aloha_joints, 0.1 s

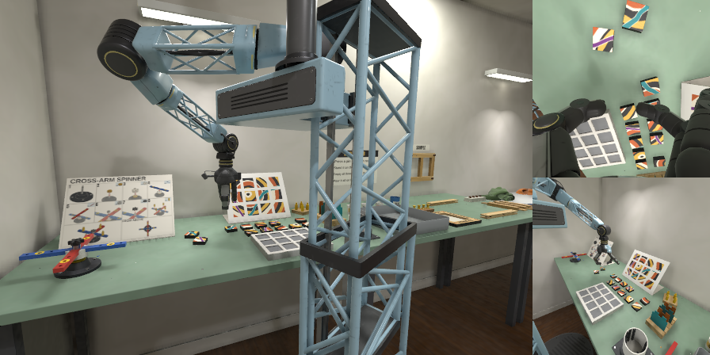R joints -49 85 -56 126 107 60 -42, 526 -30 135, 0 0 -100, 78 -63 0, 45, tips 0 -35 158, 30 125 157, 0 33 160, -30 121 160. Torso joints 858. Base. Camera -340 553 392, 72 -68 -12, -69 -73 0
[-0.847, 1.486, -0.985, 2.196, 1.873, 1.052, -0.728, 0.30, 0.000, -0.035, 0.158, 0.030, 0.125, 0.157, 0.000, 0.033, 0.160, -0.030, 0.121, 0.160, 0.858, 0.000, 0.000, 0.000]

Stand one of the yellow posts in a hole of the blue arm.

[-0.721, 1.516, -1.015, 2.203, 1.874, 1.087, -0.802, 0.30, 0.000, -0.035, 0.158, 0.030, 0.124, 0.157, 0.000, 0.034, 0.160, -0.030, 0.125, 0.156, 0.857, 0.000, 0.000, 0.000]
